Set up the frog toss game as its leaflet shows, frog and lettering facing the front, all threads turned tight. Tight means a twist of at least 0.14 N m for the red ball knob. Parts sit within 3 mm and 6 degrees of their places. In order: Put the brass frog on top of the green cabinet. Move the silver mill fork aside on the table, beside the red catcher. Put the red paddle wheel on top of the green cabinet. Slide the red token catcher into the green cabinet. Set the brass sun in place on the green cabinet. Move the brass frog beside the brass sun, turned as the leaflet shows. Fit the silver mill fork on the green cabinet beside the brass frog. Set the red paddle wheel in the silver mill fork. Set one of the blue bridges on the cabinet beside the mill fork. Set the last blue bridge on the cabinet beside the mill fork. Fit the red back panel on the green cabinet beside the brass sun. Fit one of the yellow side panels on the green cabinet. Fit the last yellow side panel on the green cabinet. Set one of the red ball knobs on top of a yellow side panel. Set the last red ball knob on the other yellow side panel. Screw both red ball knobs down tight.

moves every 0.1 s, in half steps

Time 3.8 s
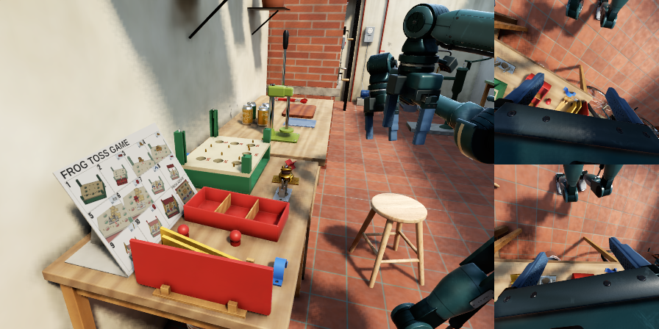C524 R602576472506596473515472405110e651549534 L586551410501600500510500400110e626509347

R494500501520502505500e493460489
R495498504520502505500e497460489
R496496507517502506500
R496494510516504505500e504468490
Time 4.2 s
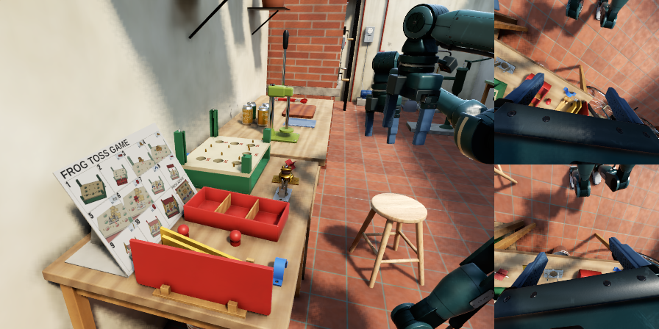C524 R601575472503599487514486402110e650541532 L586552410501600500510500400110e626510347

R497496512514504504500e508466491
R498496511512504503500e510468492
R498496511511504502500e506478494
R499496509510504504500e506482494
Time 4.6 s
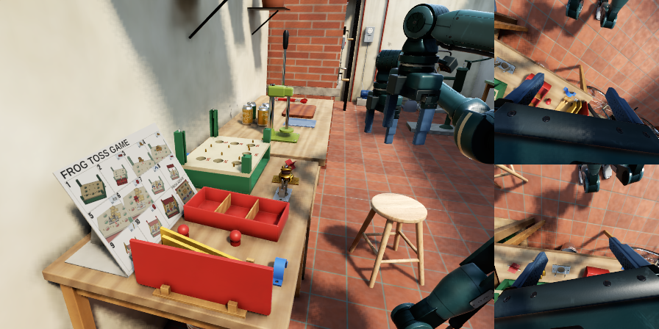C524 R601574475500600496512496401110e652535530 L586552410501600500510500400110e626510347

R499496509508504502500e507486497
Re504490498
R501498503502500501500
hold
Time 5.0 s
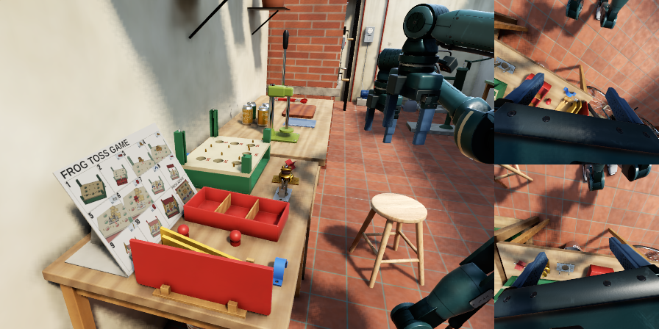C524 R601574476499600500510500400110e652533530 L586552410501600500510500400110e626509347

hold
hold
B502499499
B508496495
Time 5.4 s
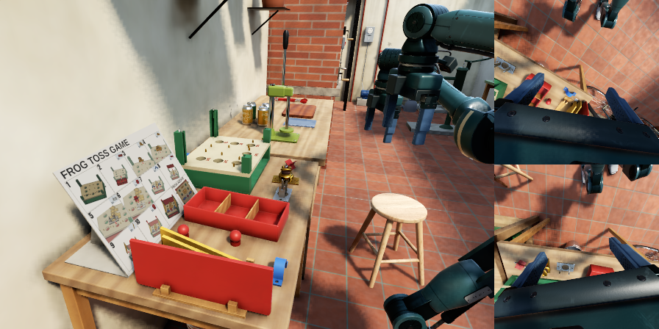C524 R601574476499600500510500401110e652533530 L586552411501600500510500400110e626509348

R497502501 B518492489
B528487483
B537483477
B544479472
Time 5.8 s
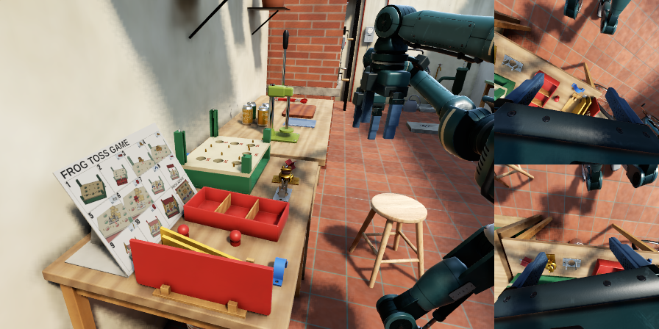C524 R591574486499600500505500400110e647533535 L573552421501600500504500400110e612509354

B551475468
B556472465
B560470463
B562469461
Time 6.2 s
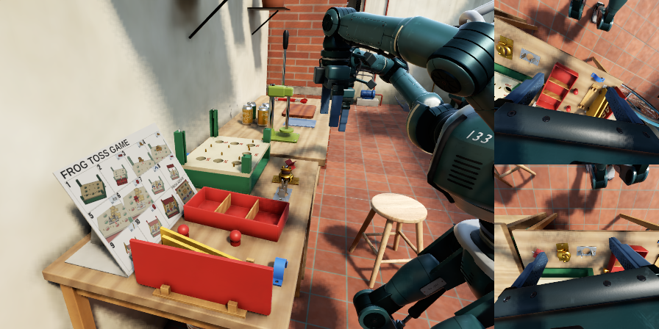C524 R576574505499600500494500400110e637533548 L551552443501600500494500400110e584509372

B563468460
B562469460
B561470461
B558472464
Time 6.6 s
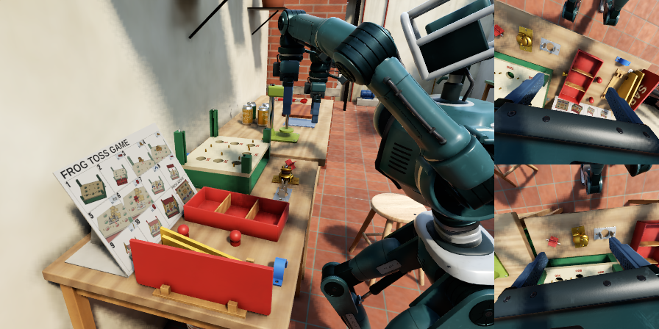C524 R563574526499600500484500401110e627533564 L532552466501600500483500401110e554509395

B553474467
B547477471
B540481475
B532485480
